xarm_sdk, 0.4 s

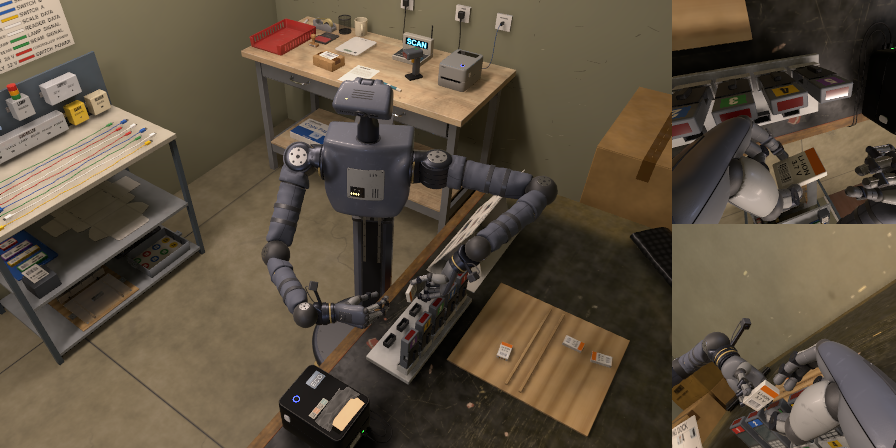R 497 93 1105, -74 66 -10, 64 74 20, 28, tips 15 25 124, 23 68 126, 6 68 125, -10 41 66, -21 39 59. L 431 194 1091, 12 -97 -20, -11 -21 97, 18, tips 16 -25 124, 16 -71 125, 7 -45 63, -10 -43 56, -22 -42 51. Base. Camera 1592 205 2362, -74 -16 -66, -17 98 -4
right.set_servo_cartesian([497.2, 92.8, 1104.6, 117.0, -77.2, -158.2])
right.set_gripper_position(249)
right.move_thumb(15.1, 24.9, 124.2)
right.move_index(23.4, 67.7, 125.7)
right.move_middle(6.2, 68.3, 125.5)
right.move_ring(-9.9, 40.5, 66.0)
right.move_little(-20.9, 39.0, 59.4)
left.set_servo_cartesian([430.8, 194.3, 1090.9, 101.5, -7.8, 5.3])
left.set_gripper_position(156)
left.move_thumb(15.7, -25.0, 124.0)
left.move_index(15.6, -70.5, 125.0)
left.move_middle(6.6, -44.6, 62.9)
left.move_ring(-10.1, -43.1, 56.0)
left.move_little(-22.0, -42.1, 51.1)
base.move(0.0, 0.0, 0.0)

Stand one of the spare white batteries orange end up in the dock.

right.set_servo_cartesian([497.2, 92.8, 1103.9, 116.9, -77.3, -158.1])
right.set_gripper_position(250)
right.move_thumb(15.2, 24.9, 124.2)
right.move_index(23.4, 67.9, 125.8)
right.move_middle(6.2, 68.5, 125.5)
right.move_ring(-10.0, 40.2, 66.4)
right.move_little(-21.1, 39.3, 59.1)
left.set_servo_cartesian([435.7, 145.7, 1098.8, 95.1, -10.6, 0.6])
left.set_gripper_position(24)
left.move_thumb(16.2, -40.2, 120.2)
left.move_index(17.3, -55.6, 121.1)
left.move_middle(6.6, -44.7, 62.8)
left.move_ring(-10.2, -43.3, 55.8)
left.move_little(-21.7, -42.1, 51.2)
